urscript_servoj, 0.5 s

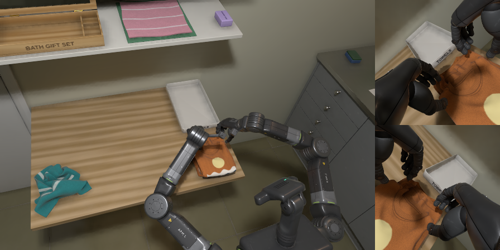R joints 126 25 -82 83 -98 75 -134, 649 -32 125, -3 12 -99, 96 28 1, 39, tips 15 20 124, 21 73 125, 4 74 125, -13 74 121, -27 76 109. L joints 115 30 -65 85 76 -84 36, 651 90 123, -3 -12 -99, -95 32 -1, 38, tips 15 -20 124, 21 -73 125, 4 -73 125, -12 -74 122, -27 -77 110. Torso joints 85. Base. Camera -48 537 1244, 56 -30 -77, -36 -93 9
servoj([2.2003, 0.4327, -1.4238, 1.4423, -1.7158, 1.3091, -2.3320]) # right
rq_move(152) # right
set_thumb([0.015, 0.020, 0.124]) # right
set_index([0.021, 0.073, 0.125]) # right
set_middle([0.004, 0.074, 0.125]) # right
set_ring([-0.013, 0.074, 0.121]) # right
set_little([-0.027, 0.076, 0.109]) # right
servoj([2.0128, 0.5248, -1.1378, 1.4766, 1.3198, -1.4589, 0.6359]) # left
rq_move(155) # left
set_thumb([0.015, -0.020, 0.124]) # left
set_index([0.021, -0.073, 0.125]) # left
set_middle([0.004, -0.073, 0.125]) # left
set_ring([-0.012, -0.074, 0.122]) # left
set_little([-0.027, -0.077, 0.110]) # left
set_torso([0.085])
set_base([0.000, 0.000, 0.0000])

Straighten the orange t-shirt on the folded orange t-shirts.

servoj([2.1622, 0.4117, -1.4406, 1.4056, -1.7228, 1.2933, -2.3312]) # right
rq_move(153) # right
set_index([0.021, 0.074, 0.125]) # right
set_ring([-0.013, 0.075, 0.121]) # right
set_little([-0.027, 0.075, 0.109]) # right
servoj([1.9718, 0.5227, -1.1467, 1.4476, 1.3129, -1.4397, 0.6213]) # left
set_index([0.021, -0.074, 0.125]) # left
set_ring([-0.013, -0.075, 0.122]) # left
set_little([-0.027, -0.076, 0.110]) # left
